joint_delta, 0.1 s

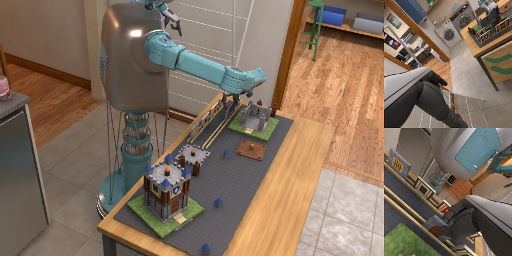R joints 85 44 -101 86 122 -75 -101, 413 -201 80, 0 0 -100, -70 72 0, 4, tips 15 38 125, 24 56 126, 6 57 125. L joints -26 51 60 141 85 -90 -4, 288 392 234, 0 0 -100, -92 39 0, 64, tips 15 8 124, 15 -100 126, 6 -43 74. Torso joints 337. Base. Camera -339 -1626 1059, 30 76 -57, 94 -32 7

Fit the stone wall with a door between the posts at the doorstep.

R538518486524519503533497t501511496i498493498m499495498 L501501502500502499501499t500499500i500498500m500500500 T499
